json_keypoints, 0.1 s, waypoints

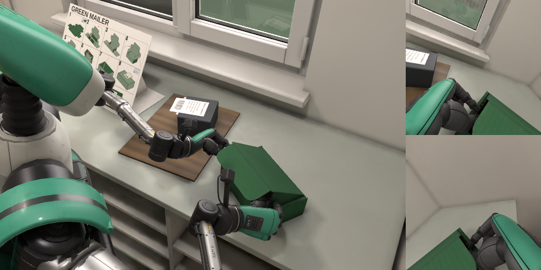R 542 -134 869, 68 52 -52, 62 -79 1, 1, tips 12 32 125, 17 50 125, 6 45 63, -10 43 56, -22 41 51. L 534 73 867, 69 -50 -52, -58 -81 0, 0, tips 13 -34 126, 18 -53 126, 6 -45 63, -10 -43 56, -22 -42 51. Base. Camera 136 -596 1618, 31 68 -66, 91 -41 1
{"right": {"points": [460.6, -196.3, 931.5, 535.7, -125.5, 869.4, 548.4, -141.7, 869.6], "thumb": [11.9, 32.3, 124.6], "index": [17.1, 50.4, 125.1], "middle": [6.4, 45.3, 62.9], "ring": [-10.2, 42.9, 56.1], "little": [-21.8, 41.4, 51.3]}, "left": {"points": [450.6, 132.8, 930.0, 527.9, 65.0, 867.3, 539.7, 81.4, 867.3], "thumb": [12.8, -33.7, 125.6], "index": [17.8, -52.8, 126.1], "middle": [6.3, -45.0, 62.7], "ring": [-10.2, -42.9, 56.1], "little": [-22.0, -42.3, 50.9]}, "base": [0.0, 0.0, 0.000]}

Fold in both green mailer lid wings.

{"right": {"points": [463.3, -193.8, 924.4, 536.0, -121.8, 860.8, 548.7, -137.5, 860.8], "thumb": [15.1, 53.8, 117.5], "index": [20.4, 31.9, 116.3], "middle": [6.4, 44.6, 62.6], "ring": [-10.6, 42.4, 55.6], "little": [-21.2, 40.7, 51.4]}, "left": {"points": [453.0, 131.4, 923.7, 527.5, 62.4, 858.8, 539.8, 78.9, 858.7], "thumb": [16.3, -58.7, 116.6], "index": [19.9, -32.2, 117.7], "middle": [6.3, -44.2, 63.2], "ring": [-10.6, -42.4, 56.0], "little": [-21.6, -42.3, 50.7]}, "base": [-0.2, 0.1, 0.000]}
